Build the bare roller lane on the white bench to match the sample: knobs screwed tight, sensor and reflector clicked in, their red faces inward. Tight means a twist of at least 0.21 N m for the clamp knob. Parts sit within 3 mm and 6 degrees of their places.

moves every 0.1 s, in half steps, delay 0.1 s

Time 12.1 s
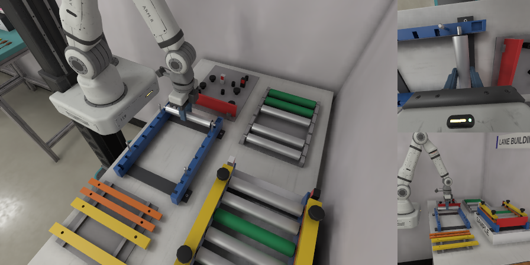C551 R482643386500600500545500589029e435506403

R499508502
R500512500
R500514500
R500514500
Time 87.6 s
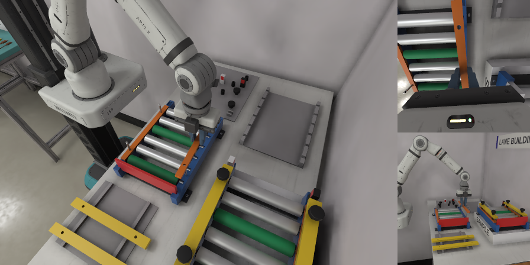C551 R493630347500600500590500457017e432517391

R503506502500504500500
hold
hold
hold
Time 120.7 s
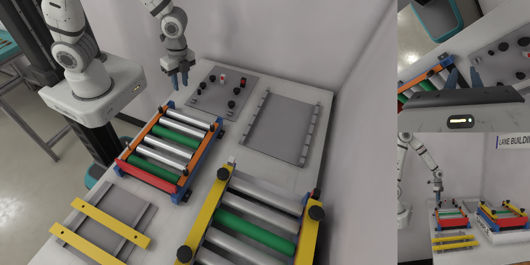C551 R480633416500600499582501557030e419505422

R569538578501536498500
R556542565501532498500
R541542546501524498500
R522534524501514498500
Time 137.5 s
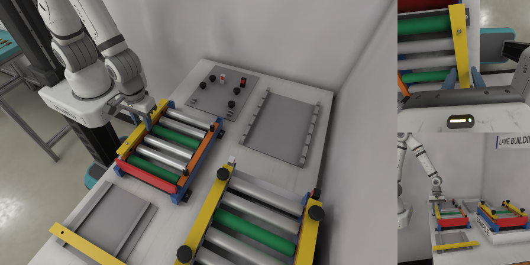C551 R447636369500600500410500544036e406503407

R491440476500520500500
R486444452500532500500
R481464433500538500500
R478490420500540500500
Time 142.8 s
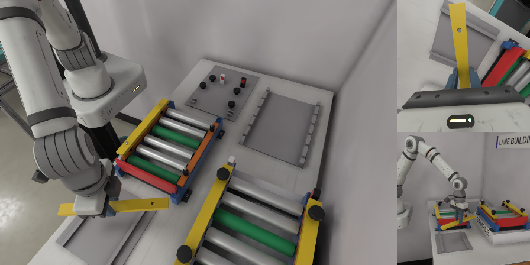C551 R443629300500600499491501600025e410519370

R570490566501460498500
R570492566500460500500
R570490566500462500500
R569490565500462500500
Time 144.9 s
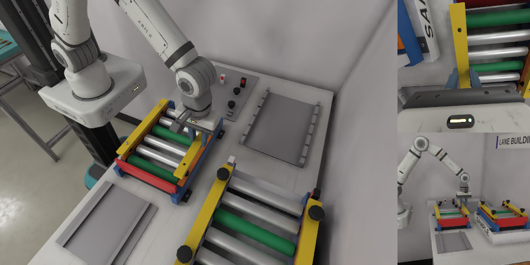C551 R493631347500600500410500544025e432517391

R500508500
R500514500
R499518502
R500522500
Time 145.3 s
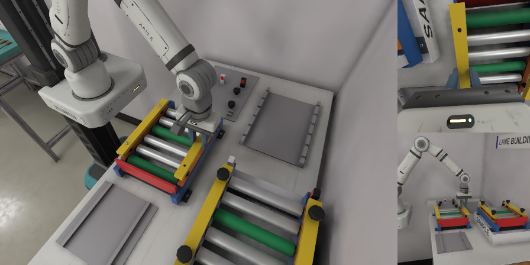C551 R493633347500600500410500544025e434518390

R500516500
hold
hold
hold
R500504500
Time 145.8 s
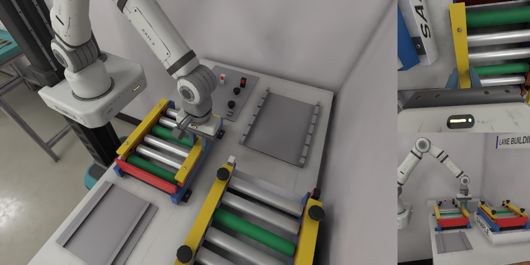C551 R493635347500600500410500544025e435519390

R500510500
R499510502
hold
hold
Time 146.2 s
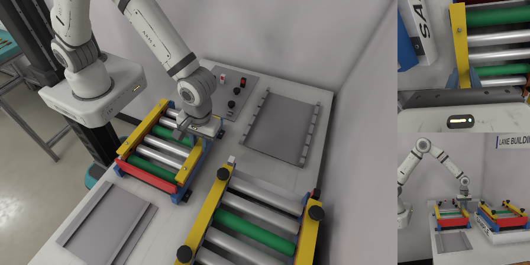C551 R493637347500600500410500544025e435519389

hold
R500502500500500500511
hold
hold
hold
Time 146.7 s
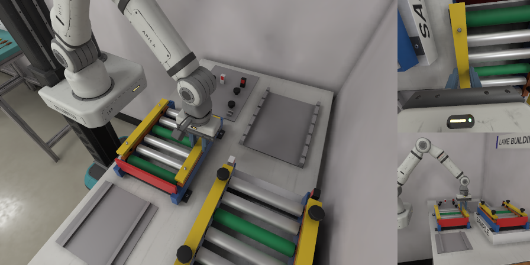C551 R493637347500600500410500544034e435519389

hold
hold
R498496499
R498482499
R500466503500500500505
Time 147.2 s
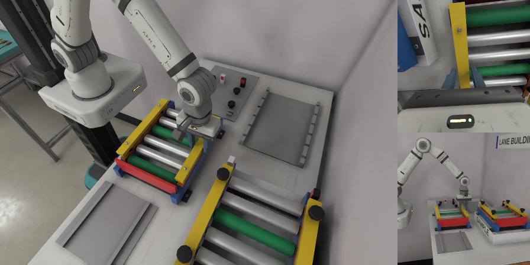C551 R493637347500600500410500544036e435519389

R510450517500498500500
R519444537500496500500
R533458565500494500500
R543480585500492500500
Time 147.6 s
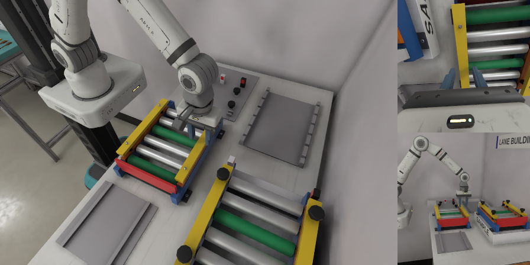C551 R495627352500600499410500543041e432515395

R547500596502492501500
R549510597502492501500
R547514596501492498500
R549516597501492498500
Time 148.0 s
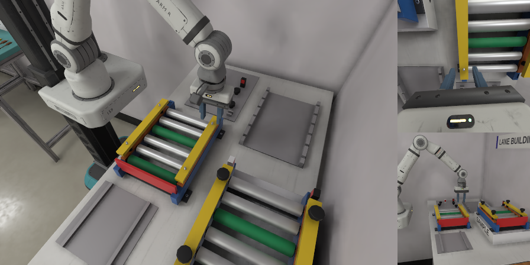C551 R505627371499600500407499537041e437515403

R549516597501492498500
R549516597500492500500
R547518596500492500500
R547522593500492500500
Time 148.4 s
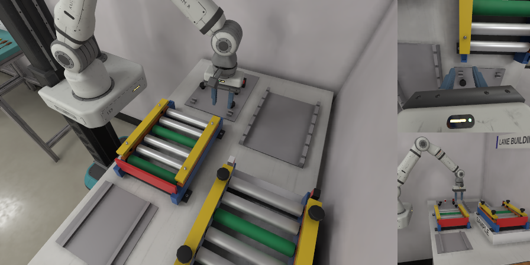C551 R515630390500600499405500532041e443518411

R543536588501494498500
R539546577501494498500
R526550552503494500500
R513544525
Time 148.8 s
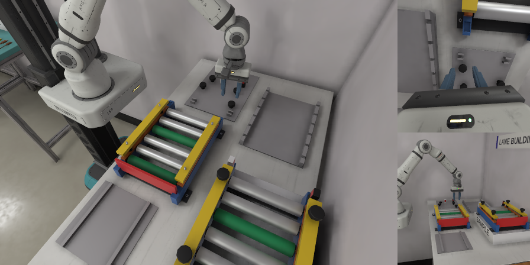C551 R522637405500600499404500528041e449522416

R504528508500498500500
R500512503
hold
hold
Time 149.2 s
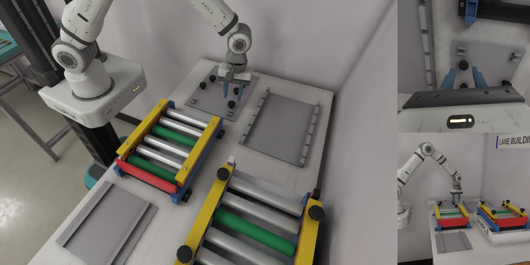C551 R524643409500600500404500526041e453525417

hold
R500522500
R500544500
R498548499
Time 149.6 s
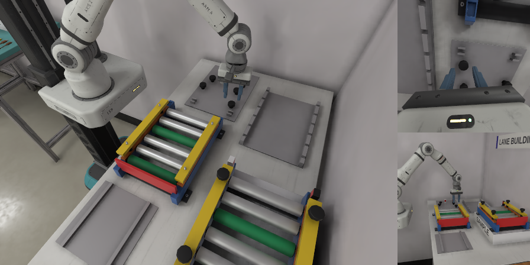C551 R524646409500600500404500526041e455527417

R500532500
R500518500
R500514500
hold
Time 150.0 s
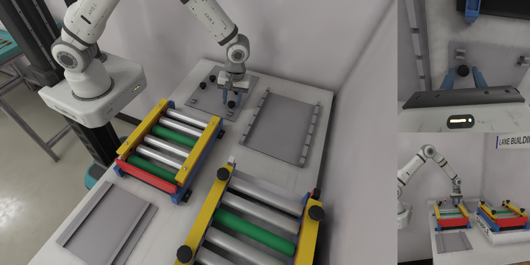C551 R524652409500600500404500526041e458529416

hold
hold
R500500500500500500460
hold
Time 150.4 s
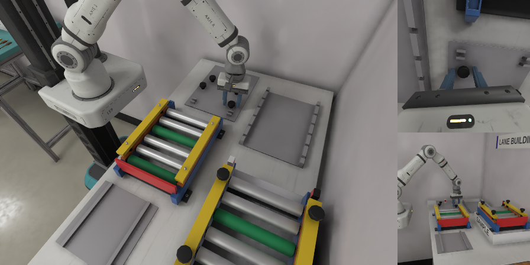C551 R524653409500600500404500526041e458529416

hold
hold
hold
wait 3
R500474500
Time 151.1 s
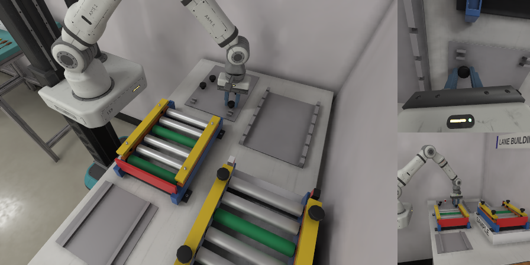C551 R524653409500600500404500526028e458529416

R498448499501498498500
R490426483501488498500
R479426461500478500500
R469432439499470502500
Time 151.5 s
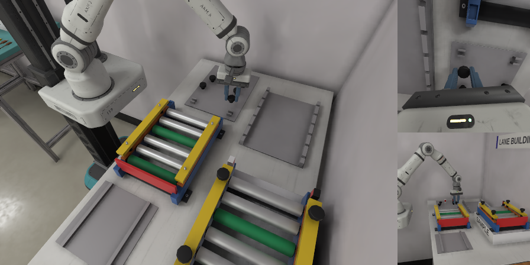C551 R522641405501600500402501519028e451523415

R461440425500466500500
R457448417502464501500
R457452415502462501500
R457458412499462502500
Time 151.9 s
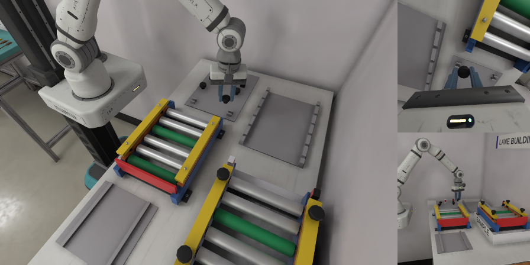C551 R515630390500600501400500495028e441517409

R455462413497464500500
R457474415500466500500
R459492421500468500500
R472514444500474500500
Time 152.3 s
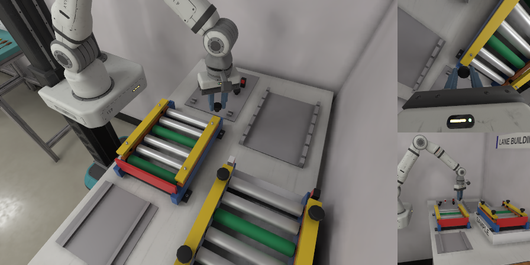C551 R507624375500600501404500473028e436514405

R483528470499482502500
R494524491
hold
R500500500
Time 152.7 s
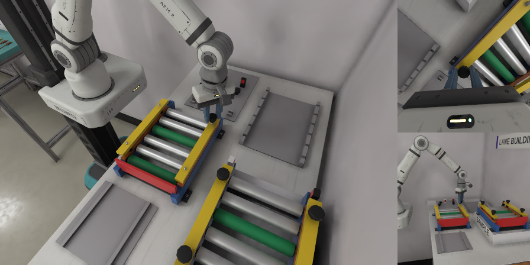C551 R504629369499600500407499463028e436515401

hold
hold
R500502500
R500506500
R500512500
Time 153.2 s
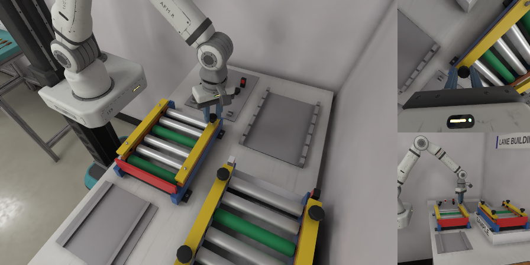C551 R504629369499600500407500463028e436515401

R500516500
R500512500
hold
hold
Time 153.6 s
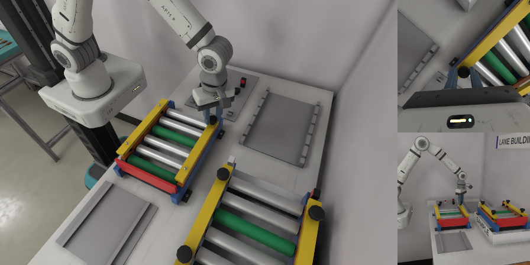C551 R504631368500600500407500463028e437516400

R499502502500544500500
R499502502498590499500
R500502500500616500500
R500502500500620500500
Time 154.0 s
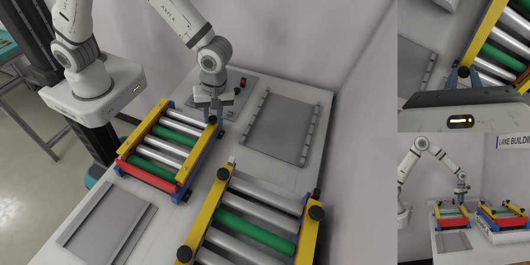C551 R504631368500600500401500510028e437516400

R500502500500620500500
R500502500500620500500
R502502501500620500500
R502502501500620500500
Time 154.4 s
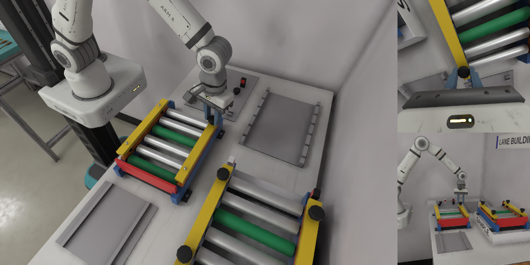C551 R504631368500600500440500580028e437516400

R502502501499620502500
R503502500499620502500
R501502498500620500500
R501502498498620499500
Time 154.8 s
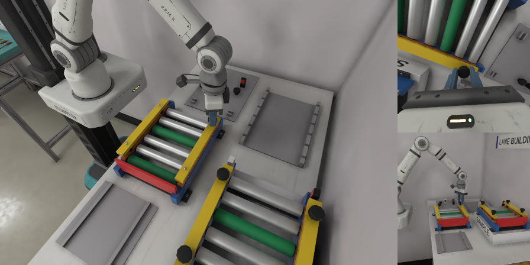C551 R504631369500600500507500600028e437516400

R501502498497620500500
R501502498499620502500
R501502498499620502500
R501502498499620502500
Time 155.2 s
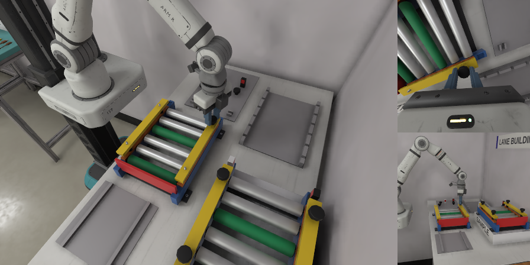C551 R504631369500600501578499563028e437516400

R501502498497620500500
R500502497499620502500
R500502497499620502500
R500502497499620502500
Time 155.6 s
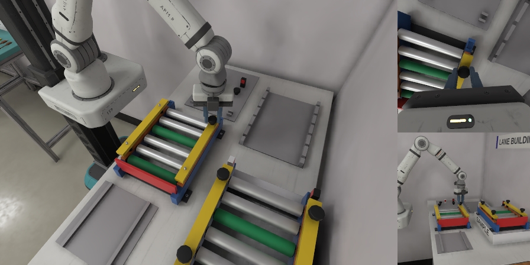C551 R504631369501600500597499476028e437516400

R500502497499618502500
R500502497500618503500
R500502497500620503500
R498502499500620503500
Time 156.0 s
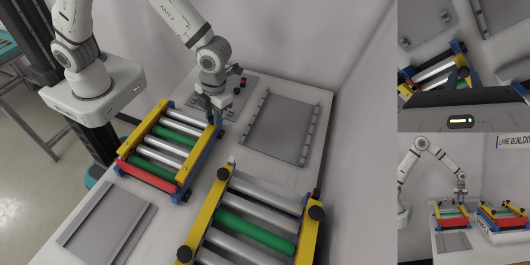C551 R504631369501600500549499413028e437516401

R498502499500620503500
R498502499500612503510
R497502500502574501500
hold
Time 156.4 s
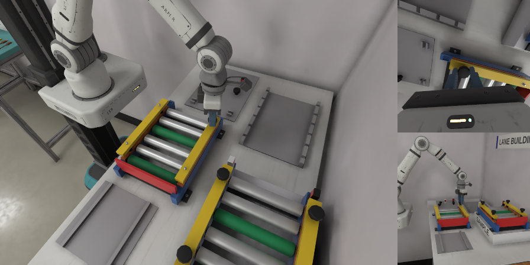C551 R504631369500600500480500402034e437516400

R499500502500506500500
hold
hold
hold
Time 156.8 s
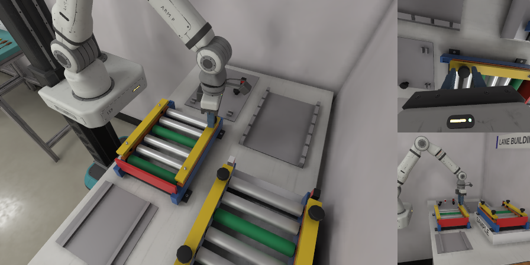C551 R504631369500600500477500403038e437516401

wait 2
R500498500500454500500
R500498500500406500500
R500500500500380500500
R500500500500380500500
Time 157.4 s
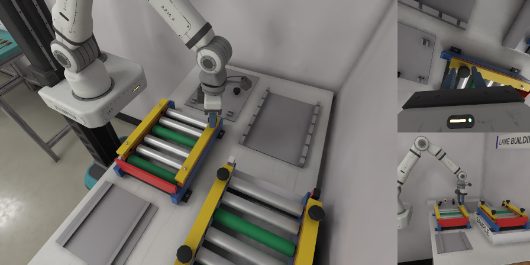C551 R504631369500600500517500402038e437516401

R498500499500380500500
R498500499502378501500
R499500502502378501500
R500500500501378498500
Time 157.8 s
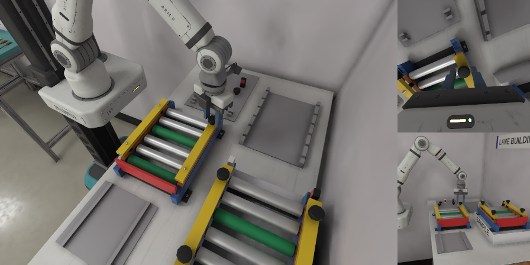C551 R504631369500600500585500447038e437516400

R500500500501380498500
R500498500500380500500
R500500500500380500500
R500500500500378500500
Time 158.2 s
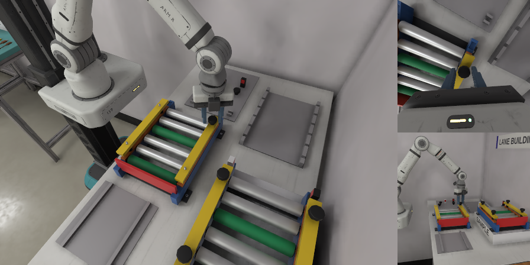C551 R504631369500600500599500517038e437516400

R498500499500378500500
R500498500500378500500
R500500500500380500500
R499500502500380500500
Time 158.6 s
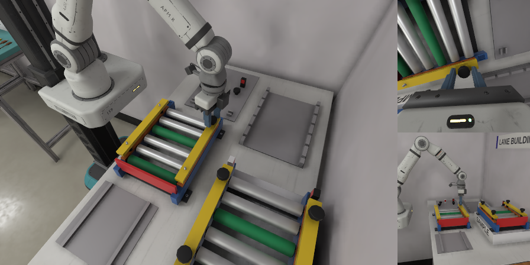C551 R504631369500600500553500585038e437516401

R499500502500380500500
R500500500502378501500
R500498500500378500500
R500500500500378500500
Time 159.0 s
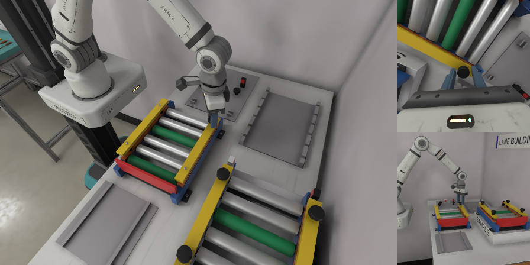C551 R504631369500600500463500593038e437516400

R500498500500380500500
R500500500500380500500
R500500500501380498500
R499500502501378498500
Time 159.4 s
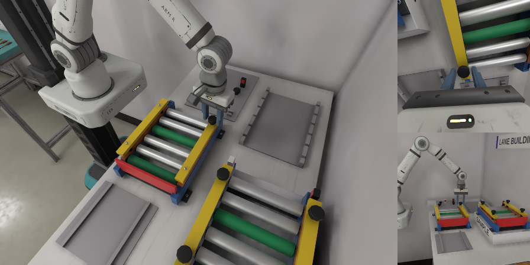C551 R504631369500600500406500535038e437516401

R500498500500378500500
R500500500500378500500
R500500500500380500500
R500500500500388500500
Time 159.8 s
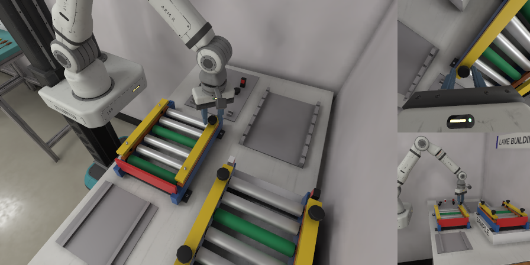C551 R504631369500600500411500454038e437516401

R500500500500426500500
R500500500500468500500
hold
R498498499500500500462
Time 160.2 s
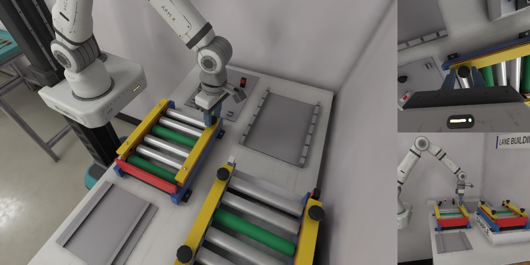C551 R504631369500600500439500421038e437516401

hold
R500500500
R500500500
R500500500500508500500
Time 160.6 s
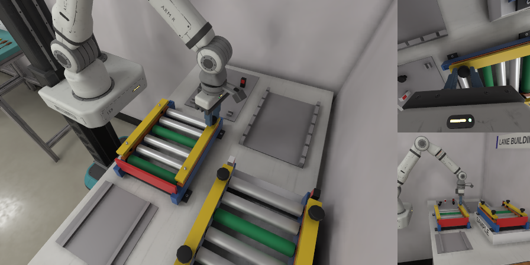C551 R504631369500600500439500421028e437516401

R500500500500546500500
R500500500500590500500
R500500500500616500500
R500500500500620500500
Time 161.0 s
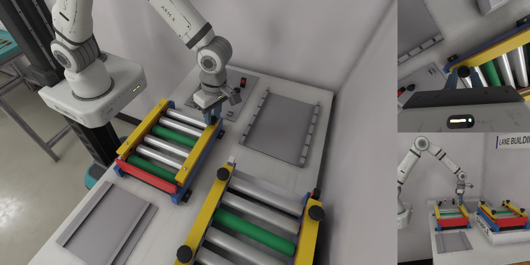C551 R504631369500600500413500451028e437516400

R500500500500620500500
R500500500500622500500
R498500499499622502500
R498500499499622502500
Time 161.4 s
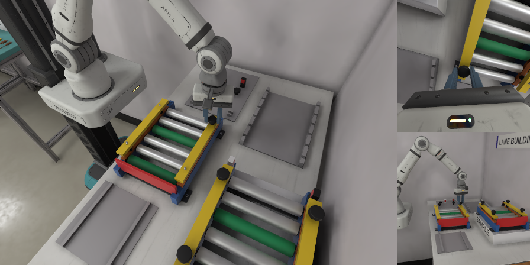C551 R504631369500600500402500522028e437516400

R498500499499620502500
R498500499499620502500
R497500500499620502500
R497500500499622502500
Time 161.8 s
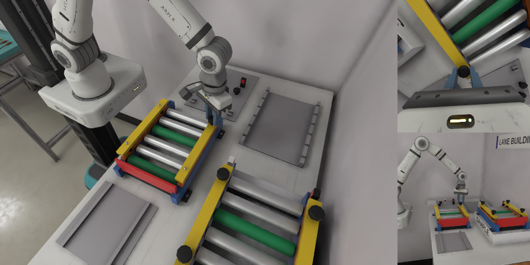C551 R504631369500600500460500591028e437516400

R497500500499622502500
R497500500499622502500
R497500500500620503500
R497500500500620503500
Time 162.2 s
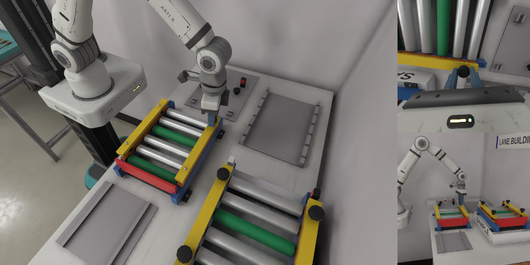C551 R504631369501600500541500591028e437516400

R499498502499622502500
R499498502499622502500
R499498502499622502500
R499498502500620503500
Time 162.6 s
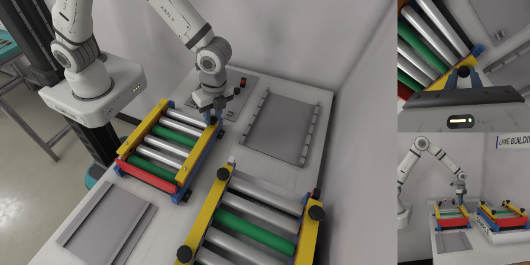C551 R504631368501600500595499531028e437516400

R499498502500620503500
R499498502500622503500
R499498502500622503500
R499498502500622503500
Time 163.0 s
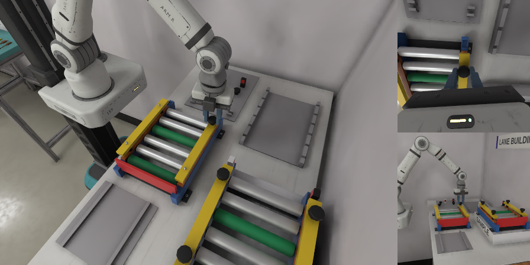C551 R504631368501600500591499459028e437516400

R499498502502620501500
R499498502502620501500
R500498503502622501500
R500498500500614500510
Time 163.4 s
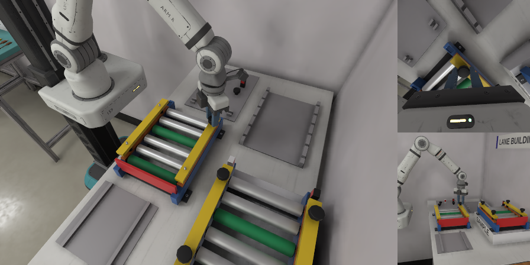C551 R504631369500600500522500402028e437516401

R500498500500576500509
hold
hold
hold
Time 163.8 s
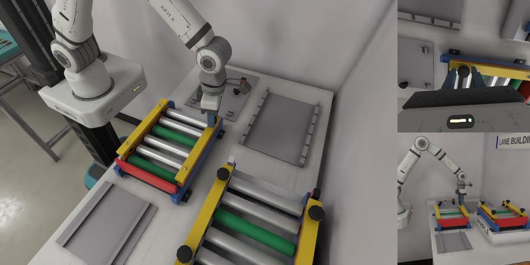C551 R504631369500600500477500403037e437516401

hold
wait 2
R499500502500454500500
R499500502500408500500
R500500500500382500500
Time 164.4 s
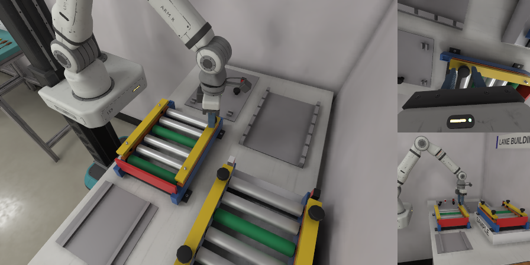C551 R504631369500600500507500400037e437516401

R500500500502380501500
R500500500502378501500
R500498500500378500500
R500498500501378498500
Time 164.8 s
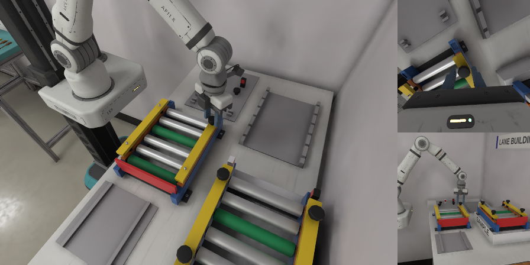C551 R504631369500600500579500438037e437516401

R500498500501380498500
R500500500500380500500
R500500500500380500500
R499500502500378500500
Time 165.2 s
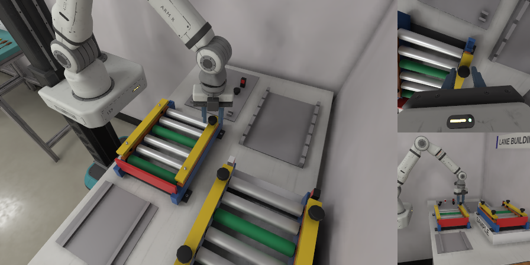C551 R504631369500600500599500517037e437516401

R500500500502378501500
R500500500500378500500
R500500500500380500500
R500500500500380500500
